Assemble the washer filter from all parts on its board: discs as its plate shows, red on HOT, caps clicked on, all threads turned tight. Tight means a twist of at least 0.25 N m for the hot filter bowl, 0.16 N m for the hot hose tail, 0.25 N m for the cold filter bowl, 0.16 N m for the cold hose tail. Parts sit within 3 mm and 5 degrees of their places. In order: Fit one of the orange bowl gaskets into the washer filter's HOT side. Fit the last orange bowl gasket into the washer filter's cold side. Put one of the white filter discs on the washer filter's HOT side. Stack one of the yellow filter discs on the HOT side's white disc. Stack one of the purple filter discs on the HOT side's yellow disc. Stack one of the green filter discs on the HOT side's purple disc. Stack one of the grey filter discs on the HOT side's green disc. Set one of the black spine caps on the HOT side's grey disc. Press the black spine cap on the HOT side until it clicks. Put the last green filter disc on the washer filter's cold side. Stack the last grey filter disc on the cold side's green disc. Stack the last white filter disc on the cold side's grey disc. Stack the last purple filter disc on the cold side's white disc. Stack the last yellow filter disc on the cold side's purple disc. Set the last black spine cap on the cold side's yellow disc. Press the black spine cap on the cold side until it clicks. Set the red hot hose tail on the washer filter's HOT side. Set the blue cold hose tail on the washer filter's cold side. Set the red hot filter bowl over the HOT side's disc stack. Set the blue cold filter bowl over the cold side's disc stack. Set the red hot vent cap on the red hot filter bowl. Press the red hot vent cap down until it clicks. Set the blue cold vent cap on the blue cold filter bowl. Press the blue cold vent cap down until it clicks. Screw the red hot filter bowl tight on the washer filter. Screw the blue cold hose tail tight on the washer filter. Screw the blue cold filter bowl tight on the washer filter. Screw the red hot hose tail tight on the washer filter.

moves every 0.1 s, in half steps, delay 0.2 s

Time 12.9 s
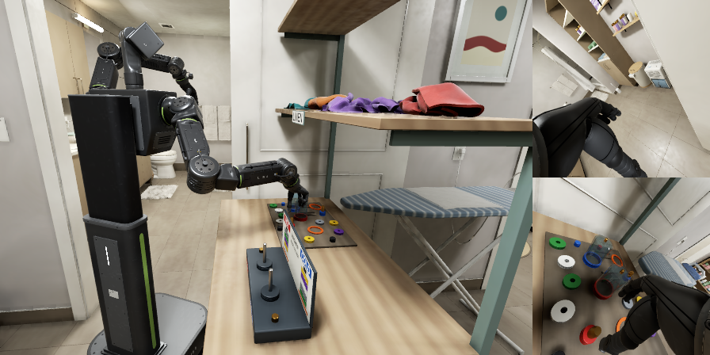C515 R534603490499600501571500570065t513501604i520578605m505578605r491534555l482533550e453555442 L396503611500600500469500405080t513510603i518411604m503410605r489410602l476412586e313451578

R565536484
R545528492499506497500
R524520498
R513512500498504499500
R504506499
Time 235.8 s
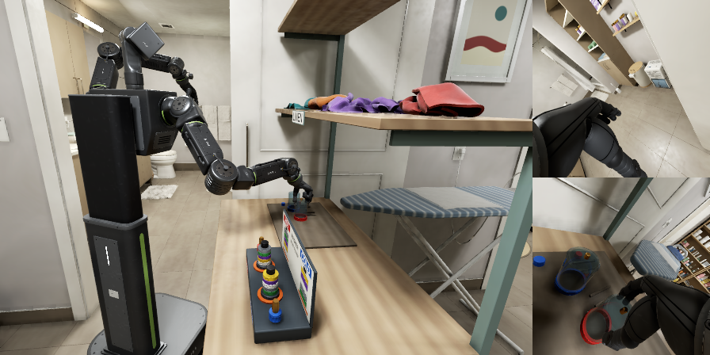C515 R538604513500600500586500550050t513508605i520571606m505570605r492533549l482533544e460560453 L396503611500600500469500405080t513510603i518411604m503410605r489410602l476412586e313451578

R494478492501502498500
R486466480
R475460462
R460456439500502500500r500501499l500501499
R446458418500504500500
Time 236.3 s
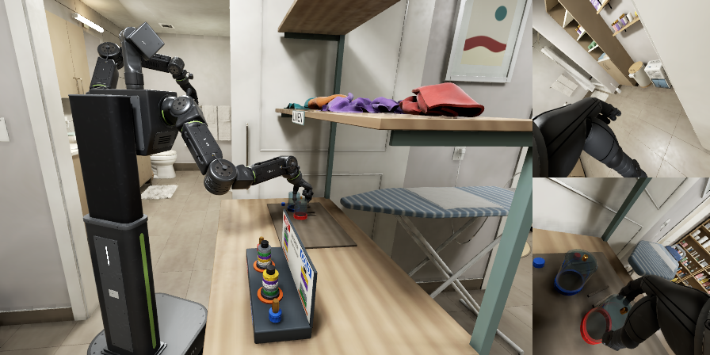C515 R537600510500600500587500550050t513508605i520571606m505570605r491534548l482534543e459559450 L396503612500600500469500405080t513510603i518411604m503410605r489410602l476412586e313451578

R437460402500506500500
R431462394500508500500e408488443
R429462388499510502500e397496454
R427462386499512502500
R428462384499512502500
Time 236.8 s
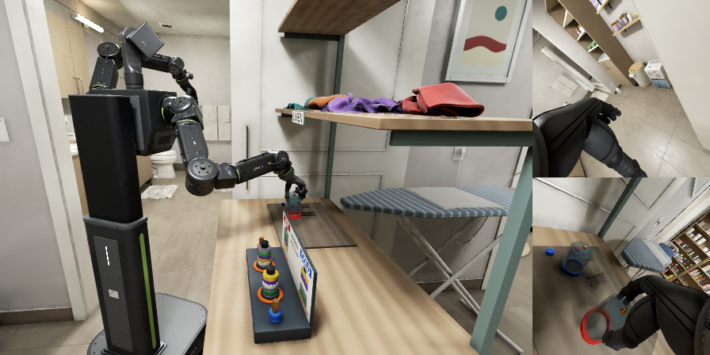C515 R525592492501600501589499546050t513508605i520571606m505570605r491535547l482535542e443557439 L396503611500600500469500405080t513510603i518411604m503410605r489410602l476412586e313451578

R429462382500514500500e393496480
R431462381500516500500e396496487
R433462382500518500500
R437462381499520502500
R440460380499520502500
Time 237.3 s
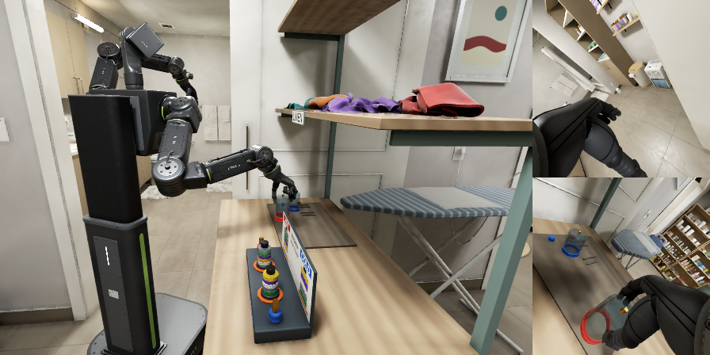C515 R512585469501600501593499537050t513508605i520571606m505570605r491535547l482535542e422556434 L396503611500600500469500405080t513510603i518411604m503410605r489410602l476412586e313451578

R445460377499522502500
R450460375498522499500e435478499
R457460373498522499500e454508516
R462462372498524499500e476534528
R469468371500524500500e498544529
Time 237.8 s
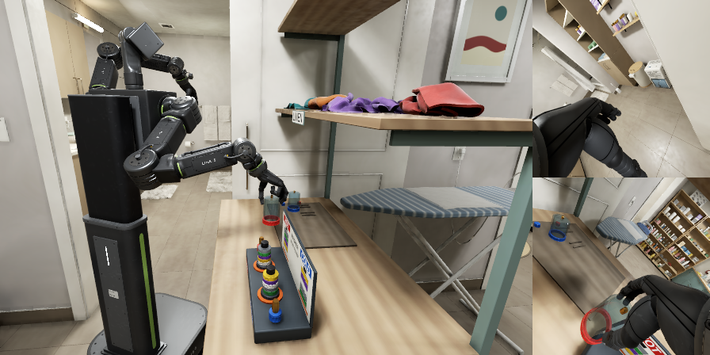C515 R502577445500600500597499523050t513508605i520571606m505570605r491535547l482535542e407550433 L395502611500600500469500405080t513510603i518411604m503410605r489410602l476412586e313451578

R474474373499526502500e506524515
R483482384499524502500e503488492
R492488400499522502500e499466478
R498496421500518500500
R501500443500514500500
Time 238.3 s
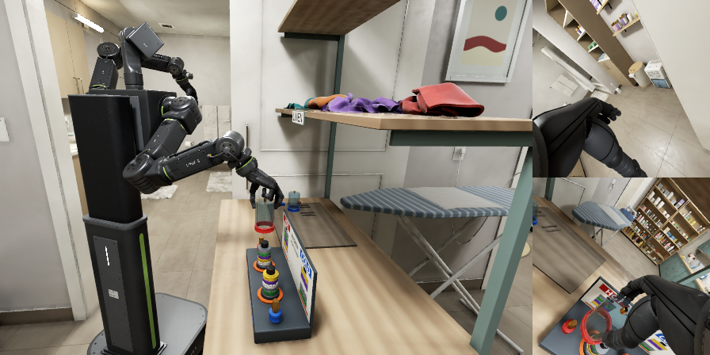C515 R497572421500600500600500507050t513508605i520571606m505570605r491535547l482535542e407553434 L396502611500600500469500405080t513510603i518411604m503410605r489410602l476412586e313451578

R501502466498510499500i498490499m501490498r500501499
R501502484
hold
hold
hold
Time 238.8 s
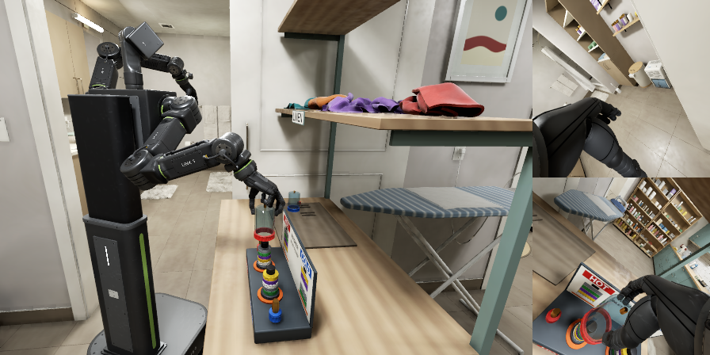C515 R498573413500600500600500500050t513507605i519571605m506570605r492536547l482535542e407550433 L395503611500600500469500405080t513510603i518411604m503410605r489410602l476412586e313451578

hold
hold
R499500502
hold
hold
R499498502
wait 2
R497510501
R497520503
R497530501
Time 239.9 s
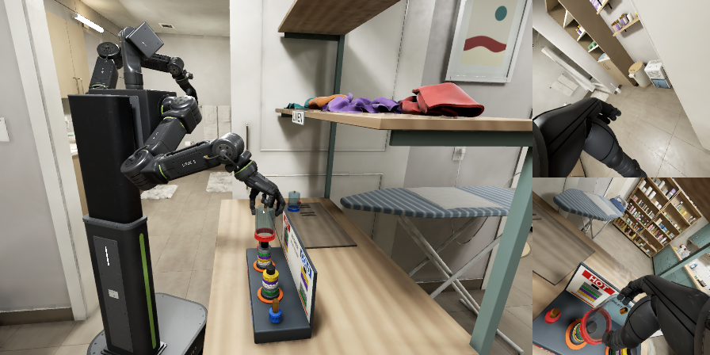C515 R498573413500600500600500500050t513507605i519571605m506570605r492536547l482535542e407551433 L395503611500600500469500405080t513510603i518411604m503410605r489410602l476412586e313451578

R499534502
R497534501e502522513
R497536501e504528518
R498540499e505530521
R498546499e508534526
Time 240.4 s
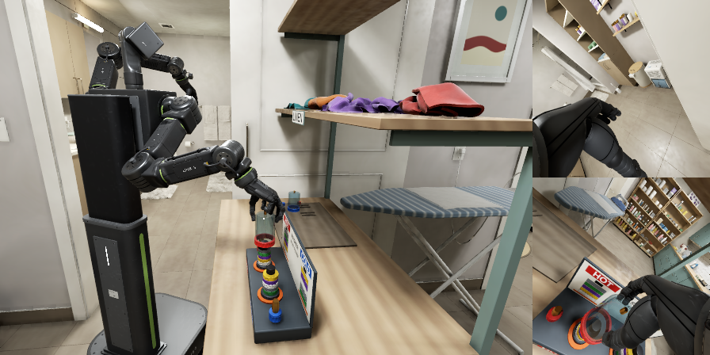C515 R498579414500600500600500500050t513507605i519571605m506570605r492536547l482535542e407554435 L395503611500600500469500405080t513510603i518411604m503410605r489410602l476412586e313451578

R500550500e508534526
R499552502e510538531
R497544501e511536529
R497536501e510532527
R497526501e509522518
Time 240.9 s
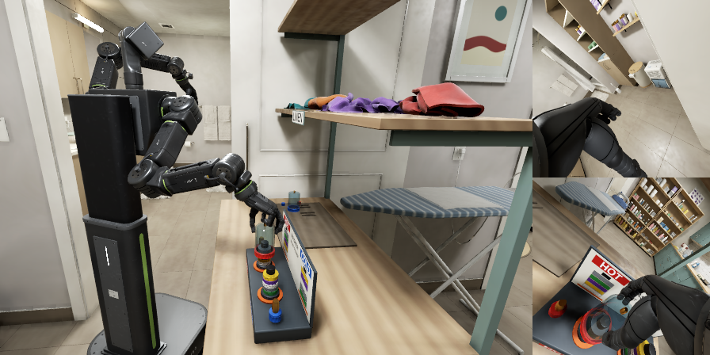C515 R498589414500600500600500500050t513507605i519571605m506570605r492536547l482535542e409561441 L395503611500600500469500405080t513510603i518411604m503410605r489410602l476412586e313451578

R498518499500504500500e506516515
R498510499500516500500t500520497i499491499e507522522
R500504500500532500500e512534534
R499500502500558500500
R499498502500578500500e515546554
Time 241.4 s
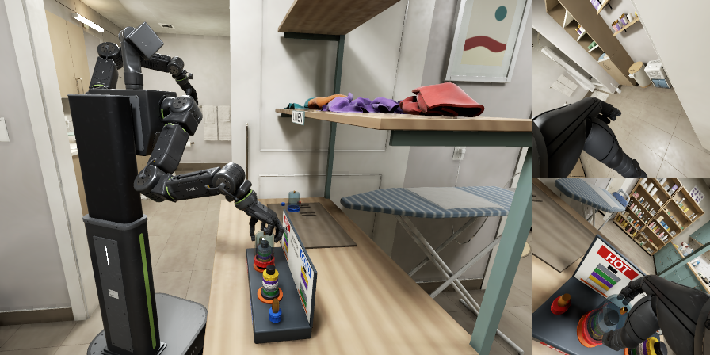C515 R498594413500600500600500496050t511508604i519571605m505570605r492536547l482535542e410566445 L395502611500600500469500405080t513510603i518411604m503410605r489410602l476412586e313451578

R497498501500594500500e517542550
R497498501500596500500t505520498e517530538
R497498501498572499500
R497498501498542499500
R499498502
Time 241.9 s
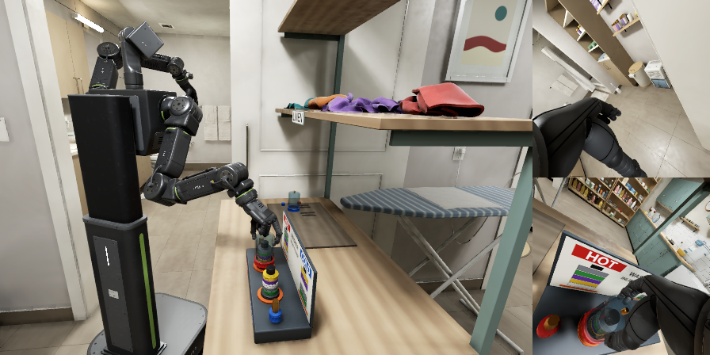C515 R498594413500600501584500445050t510508604i519571605m506571605r492536547l482535542e413573454 L396503611500600500469500405080t513510603i518411604m503410605r489410602l476412586e313451578

hold
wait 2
Rt502510500i500495500m500494500
Rt501500500i500500501m500499500
Rt500499500i500501500m500501500
Rt500499500i500502500m500502500
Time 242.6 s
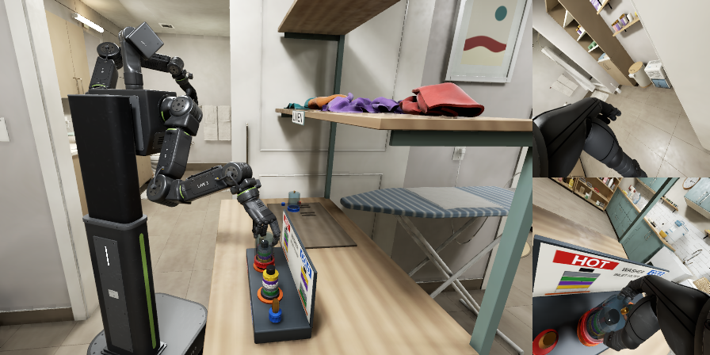C515 R498594413500600500576500435053t511506604i520572606m506572605r492536547l482535542e414574454 L395503611500600500469500405080t513510603i518411604m503410605r489410602l476412586e313451578

R499488502500498500500t500498500m500502500e494490485
R499474502500496500500t500497500i500503500m500502500e491480471
R499450502500492500500t501492500i500508500m500508500r500499503l500498502e485462452
R501430504500486500500t502488500i500513500m500513500l500498504e480444436
R504416514502474501500t502489499i500508500m500511500r500498506l500499503e479430425
R508412526502464501500i500505500r500499504l501499505e483424426
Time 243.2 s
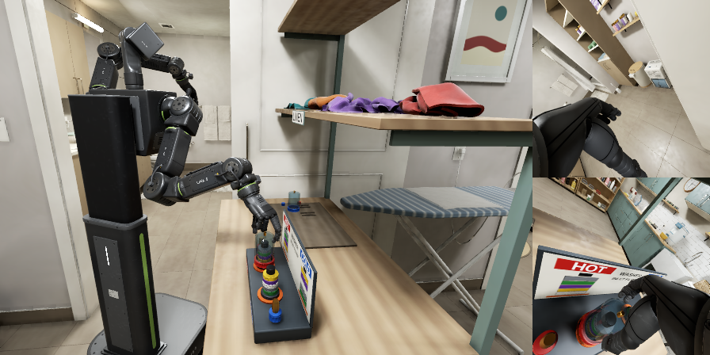C515 R498586414500600499580500439075t512496605i520584606m506583606r492535549l482533545e412569448 L395503611500600500469500405080t513510603i518411604m503410605r489410602l476412586e313451578

R515426543502456501500t501498500e483422433
R520446558500450500500r500500502e490434448
R525472574500448500500e499458466
R529490586503448499500r500500502l500500501
R534506605503448499500r500500502
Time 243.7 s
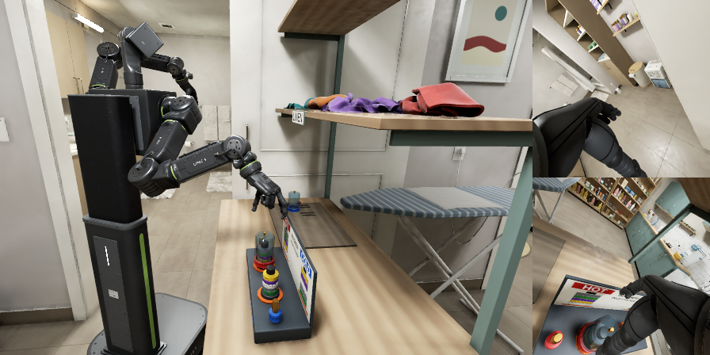C515 R501574422500600499593500463080t513492604i520585606m506586605r492534554l482532549e409556436 L395503611500600500469500405080t513510603i518411604m503410605r489410602l476412586e313451578

R538516617503450499500e527498495
R540524628501452498500e535494491
R540528635500456500500e542498494
R539530638500460500500
R538530640502464501500
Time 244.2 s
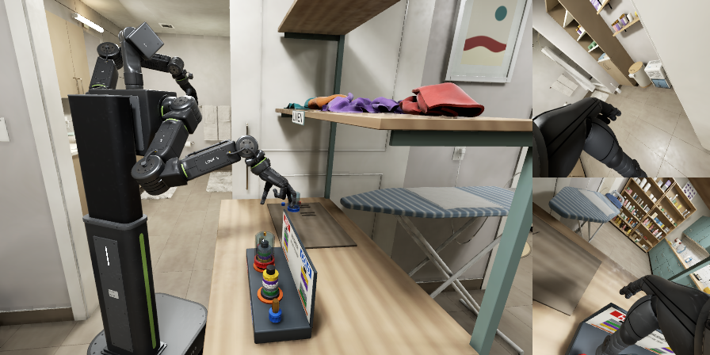C515 R509578445500600499600500496080t513492604i520585606m506586605r492534555l482532550e415555434 L395503611500600500469500405080t513510603i518411604m503410605r489410602l476412586e313451578

R538530640503468499500e569514509
R538528640503470499500e575504505
R536528640501474498500e581504511
R534526639500474500500
R534526639500476500500
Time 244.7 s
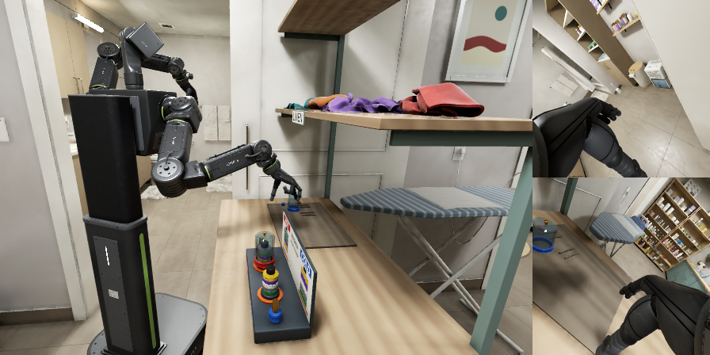C515 R517584473500600500598500518080t513492604i520585606m506586605r492534555l482532550e429557436 L396503611500600500469500405080t513510603i518411604m503410605r489410602l476412586e313451578

R534524641502476501500
R536522641503476499500e598508542
R534520641503476499500e603492538
R534520641501474498500e603488544
R530520639501474498500e599494557
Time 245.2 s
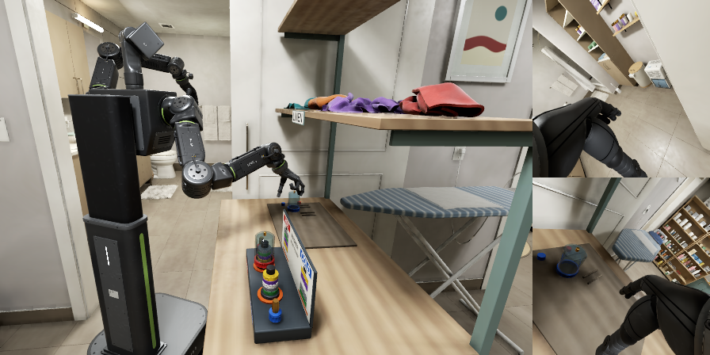C515 R524589501500600500594500535080t513492604i520585606m506586605r492534555l482532550e448559443 L396503611500600500469500405080t513510603i518411604m503410605r489410602l476412586e313451578

R530520639501472498500e595496569
R529520635503470499500
R526516619502468501500
R521512598502468501500
R513508566501474498500
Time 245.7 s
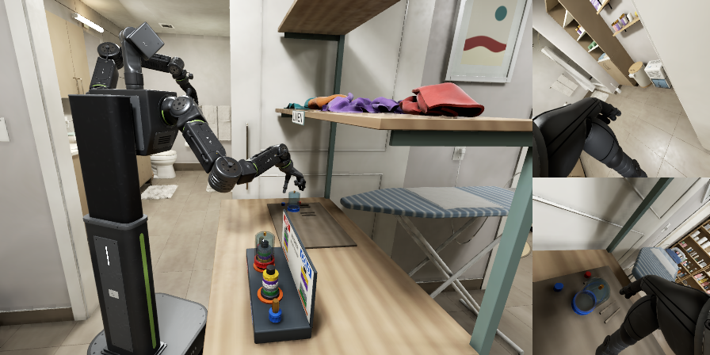C515 R531594531499600499584501554080t513492604i520585606m506586605r492534555l482532550e467558456 L396503612500600500469500405080t513510603i518411604m503410605r489410602l476412586e313451578

R507504541503480499500
R502502520503486499500
hold
hold
R498498499
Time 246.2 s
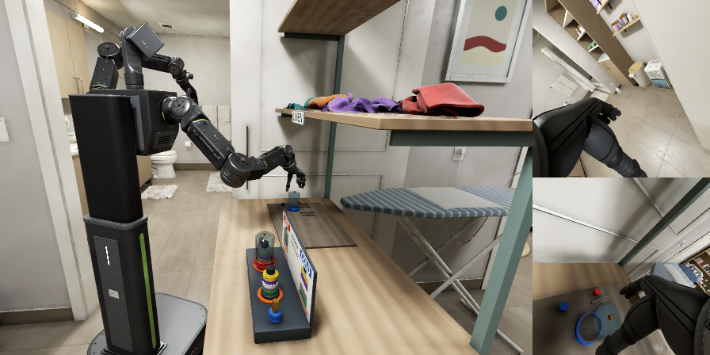C515 R533595538500600500577500564080t513492604i520585606m506586605r492534555l482532550e473556461 L396503611500600500469500405080t513510603i518411604m503410605r489410602l476412586e313451578

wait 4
R497498497
hold
hold
hold
R497512497t500504501i500500499m500497500
R497528497t500506501i500498500m500495500
R497538497t500506500i500498499
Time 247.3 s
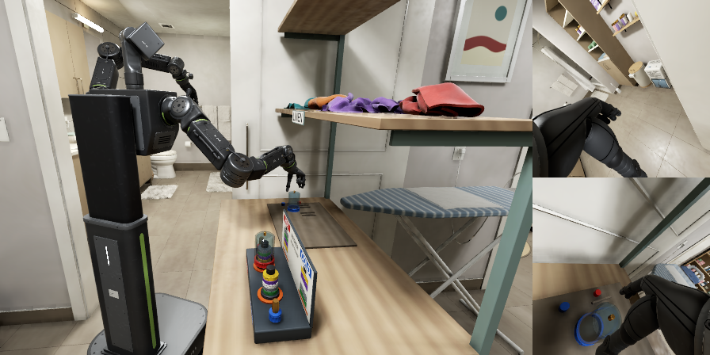C515 R533595538500600500577500564080t513492604i520585606m506586605r492534555l482532550e472556461 L396503611500600500469500405080t513510603i518411604m503410605r489410602l476412586e313451578

R497540497i500500499m500495500
R498532499t499502499i501503498m500495500
R498524499t499504500i501503498m500495500
Rt500505500i501508498m500495500
R498504499500498500500t500506500i500508498m500495500
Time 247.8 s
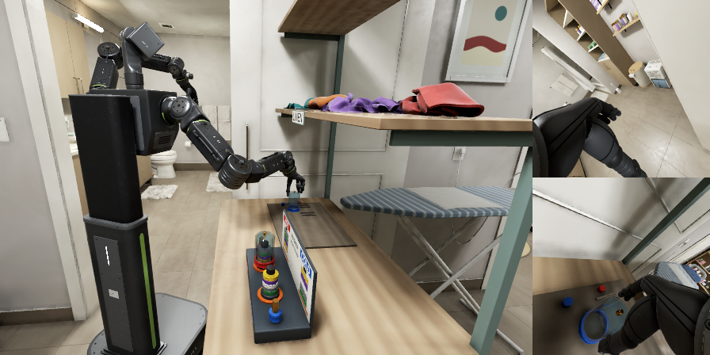C515 R533603538500600500577500564066t513500604i520579607m505579605r492534555l482532550e471558462 L396503611500600500469500405080t513510603i518411604m503410605r489410602l476412586e313451578

Rm500495500
R498498499500500500500t500505500m500495500
Rt500505500m500495500
Rt500501500m500499500
R497498497t500507500i500497501m500497499r500500499
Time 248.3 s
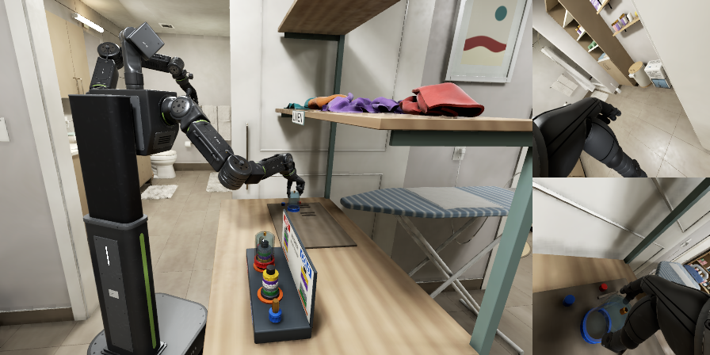C515 R533604538500600500577500564060t513506604i520587605m505572605r492534555l482532550e471558462 L396503611500600500469500405080t513510603i518411604m503410605r489410602l476412586e313451578

Rt501515499i500493502m500493499r500500498l500501498
Rt501522497i500490502m500490498l501500498
R498498499t501519498m500489498r500500497
Rt500519498i500494501m500486498l501500498
Rt500518497i500496500m500484497r500500498
Rr500500498l500500498
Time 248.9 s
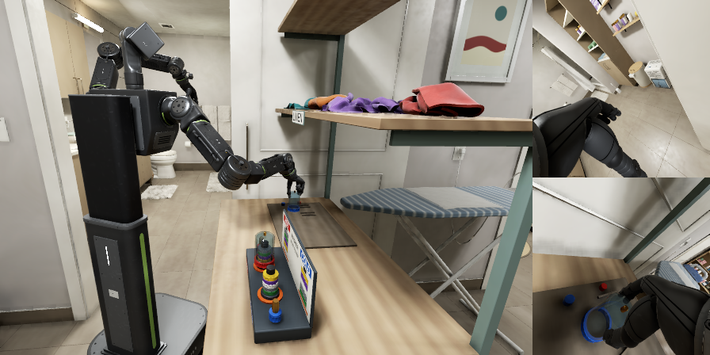C515 R532604538500600500577500564051t513511605i520576607m505573605r492534552l483533547e471559462 L395503611500600500469500405080t513510603i518411604m503410605r489410602l476412586e313451578

R498498499t500519497m499484497r500500498l500500498
R496490499
R492478493501502498500r500500498l500501498
R481462483501506498500
R468448470501510498500
R452436449500514500500r500501499l500501499
R440428428500518500500
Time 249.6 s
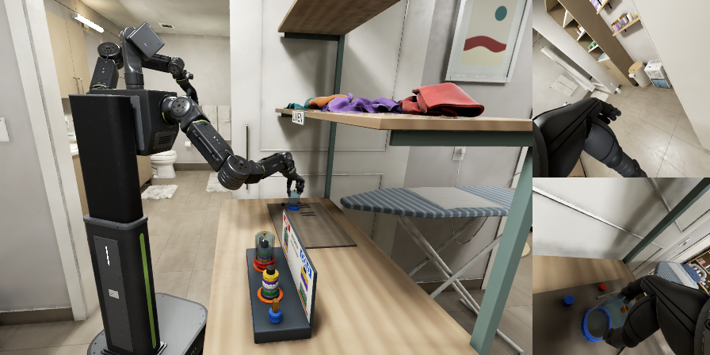C515 R531601537500600500578500563051t513511605i520575607m504573605r492534549l482534544e469558459 L396503612500600500469500405080t513510603i518411604m503410605r489410602l476412586e313451578

R432426409499522502500e436490427
R429428393499526502500e433468413
R432432383497528501500t499519497m501484497r499501499e425462411
R434436378498528499500e412464417
R440440373498526499500
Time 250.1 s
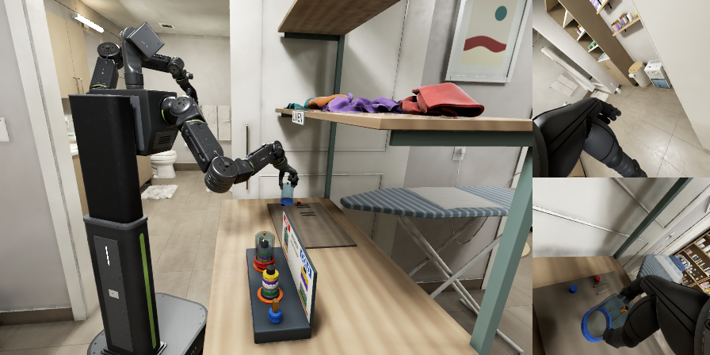C515 R520587521500600501586500551051t513511605i520575607m504573605r492535548l482534543e457555445 L396503611500600500469500405080t513510603i518411604m503410605r489410602l476412586e313451578

R446444369500526500500
R449448366499526502500
R455452362499526502500
R458456358497524501500
R463460356497524501500
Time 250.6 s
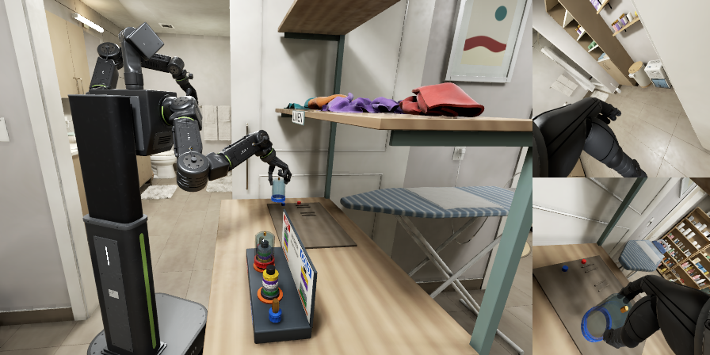C515 R509576496500600501594499535051t513511605i520575607m506573605r491535547l482535543e436550432 L396503611500600500469500405080t513510603i518411604m503410605r489410602l476412586e313451578

R466464355498524499500e393474484
R470466354500522500500
R473470353500522500500
R477472352500520500500
R481476352498518499500e441482501
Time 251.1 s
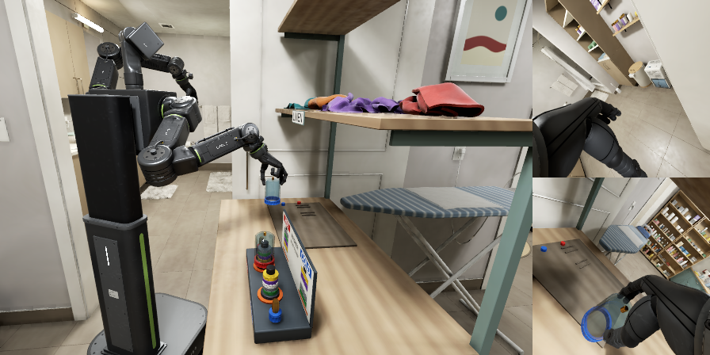C515 R503568468500600500598500520051t513511605i520575607m506573605r491535547l482535543e415544428 L395503611500600500469500405080t513510603i518411604m503410605r489410602l476412586e313451578

R484480351498516499500e454486503
R488484350498516499500e472502507
R490488351500514500500e487508506
R492492351500512500500e499506502
R497498351500510500500
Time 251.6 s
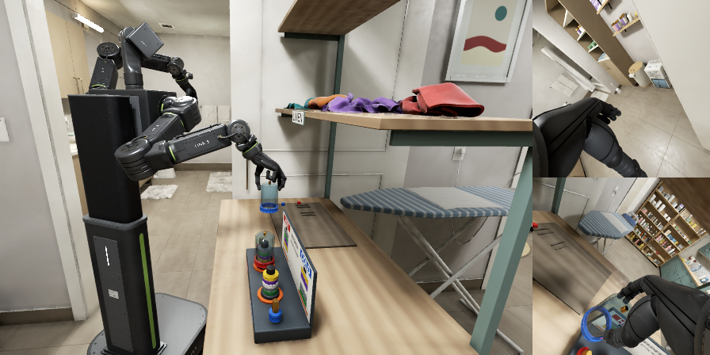C515 R500564435500600500600500507051t513511605i520575607m506573605r491535547l482535543e406542429 L395503611500600500469500405080t513510603i518411604m503410605r489410602l476412586e313451578

R499502351498510499500
R503508351
R504514353
R507520358
R508526374497502501500
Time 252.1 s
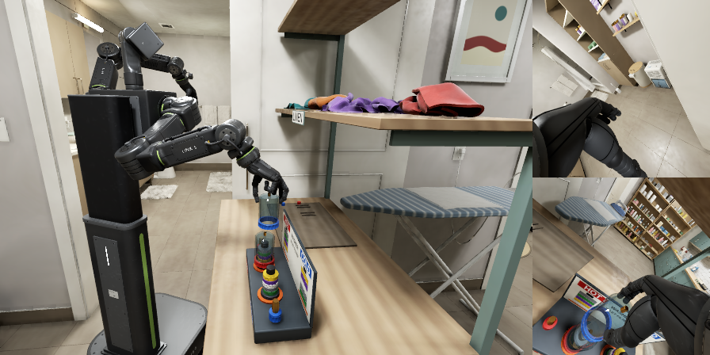C515 R500564408500600501600500502051t513511605i520575607m506573605r491535547l482535543e409540427 L395502611500600500469500405080t513510603i518411604m503410605r489410602l476412586e313451578

R509530395e558494492
R507530424
R504528451
R503522473498502499500
R502516488
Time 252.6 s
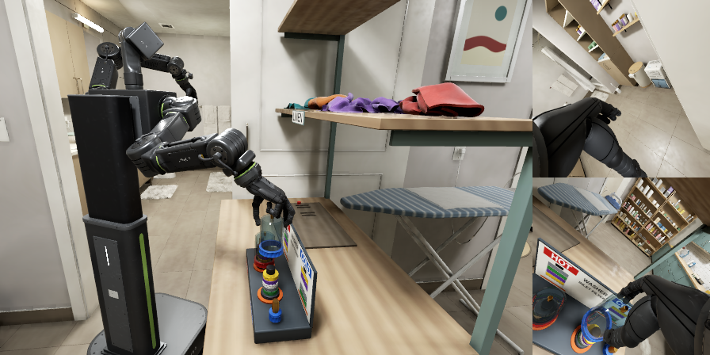C515 R501570386500600501600500501051t513511605i520575607m506573605r491535547l482535543e419538425 L396502611500600500469500405080t513510603i518411604m503410605r489410602l476412586e313451578

hold
hold
hold
R497498501
hold
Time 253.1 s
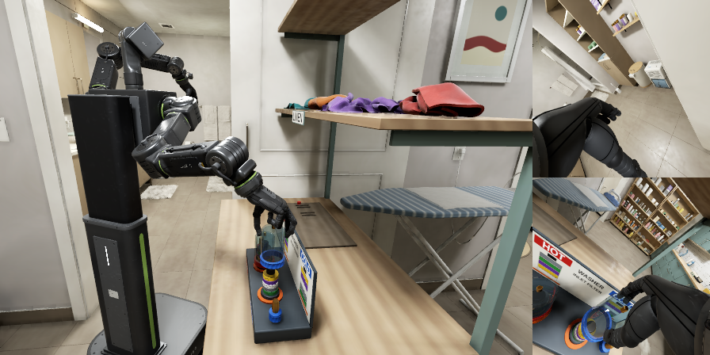C515 R502573383500600500600500500051t513511605i520575607m506573605r491535547l482535543e421539425 L396502611500600500469500405080t513510603i518411604m503410605r489410602l476412586e313451578

hold
hold
hold
R499498504
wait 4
R493510502
